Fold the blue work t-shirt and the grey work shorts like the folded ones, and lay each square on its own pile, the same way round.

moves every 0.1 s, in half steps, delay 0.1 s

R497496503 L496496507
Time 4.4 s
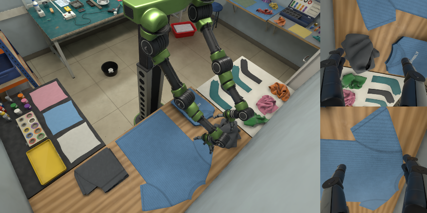C558 R605807358500600500576500435126t500425646i512574647m488574647e557721400 L643788395500600500424500565126t500575645i512426647m488426647e618698454

B500499497
B501496489
R499498502 B501492478
B502488466
B502484455
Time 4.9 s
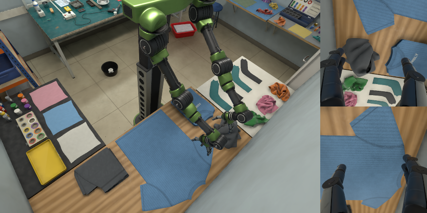C558 R599807354499600500573500432126t500425646i512574647m488574647e553721398 L638788389499600500427499568126t500575645i512426647m488426647e616698450

B502480445
B502477437
B503475430
B503474425
B503472421
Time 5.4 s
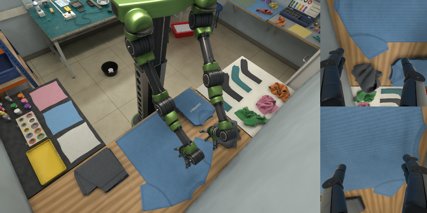C558 R559807332499600500557500418126t500425646i512574647m488574647e526720386 L604788358500600500443499582126t500575645i512426647m488426647e598697424

B502471418
B503470417
B503471418
B503472421
R500496506 B502474425
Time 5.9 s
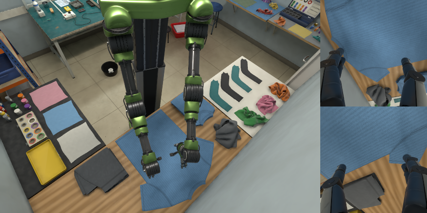C558 R500807318500600500530500405126t500425646i512574647m488574647e484720379 L551788330500600501469499595126t500575645i512426647m488426647e564697395

B502476431
B502478439
B502481448
B502485458
B502490469
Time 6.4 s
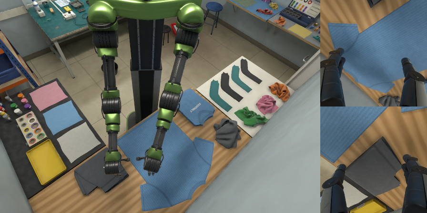C558 R453807320500600500508500400126t500425646i512574647m488574647e450721384 L506788320500600501491499600126t500575645i512426647m488426647e532697380

B501493480
hold
hold
hold
R505498505 L507496509 B500500499
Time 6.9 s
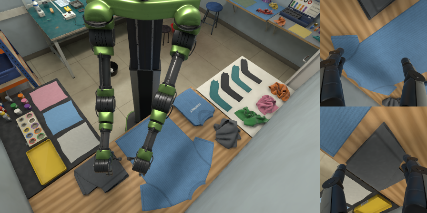C558 R444807322500600500504500400126t500425646i512574647m488574647e442721386 L496788319500600501496499600126t500575645i512426647m488426647e523697377

R507500502498500501500t500501500i500499500m500499500 L510498505500498500500t500499500i500501500m500501500
R513504502496502501500 L517498501498494499500e510512499
R522506504495502504500t500501500 L526500497498490499500t500499500e518516503
R533508505493504504500t500504501i500497501m500497501 L538504495496486499500t500496501i500503501m500503501e524524504
R543510506491504505500t500502500i500498500m500498500 L550506492496484501500t500497500i500503500m500503500e529516500
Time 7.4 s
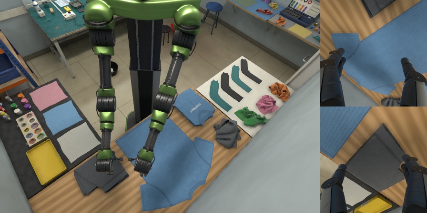C558 R446808322498600498503498400126t500427646i512572647m488572647e442721386 L499789318501600500493500600126t500574646i512427647m488427647e524699377

R555512509489504505500t500504501i500497501m500497501 L562508491496480499500t500496501i500504501m500504501
R563516511489506505500t500501499i500499499m500499499 L571512488496478499500t500498499i500502499m500502499
R572518513485508506500t500503501i500498501m500498501 L580514488494474500500t500496501i500502501m500502501
R580520519485508506500t500510503i500492502m500492502 L590516487494470500500t500490503i500507502m500507502
R588520525483510505500t500502500i500498500m500498500 L601518488493466498500t500499500i500501500m500501500
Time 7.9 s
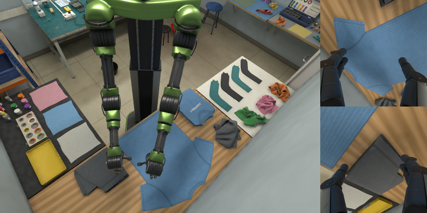C558 R458812323494599490498490401120t500431647i512569648m488569648e448725391 L512791314501600497477504597118t500568646i512432647m488432647e532704378

R596520531483512505500t500505501i500496501m500496501 L609518490493462498500t500494501i500505501m500505501
R598520538482514503500t500496497i500502498m500502498 L615518494493460498500t500503497i500498498m500498498
R600520544482514503500t500500498i500499498m500499498 L618520499492458500500t500500498i500501498m500501498
R598518553482514501500t500500498 L620520503492458500500t500500499i500501499m500501499
R598516557483514499500t500504499i500497499m500497499 L619520508494458500500t500496500i500504500m500504500
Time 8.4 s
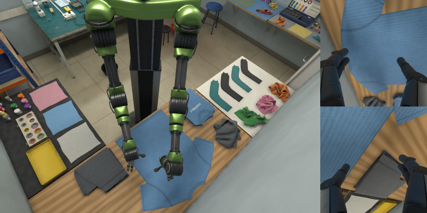C558 R479816329488597478490477403112t500435646i512564647m488564647e455731401 L536796311503600492450508586111t500564646i512436647m488436647e545712382

R593514563484516496500t500505500i500495500m500495500 L616518515495458497500t500496500i500505500m500505500
R588512568486516496500t500505500i500495500m500495500 L614518520496458499500t500496500
R584512576488518495500t500506500i500495500m500495500 L613516524494458500500t500496500i500504500m500504500
R581510581490518495500t500505500i500495500m500495500 L610516529494458500500t500496500i500504500m500504500
R577506586490518493500t500505500i500494500m500494500 L608516536494456500500t500496500i500505500m500505500
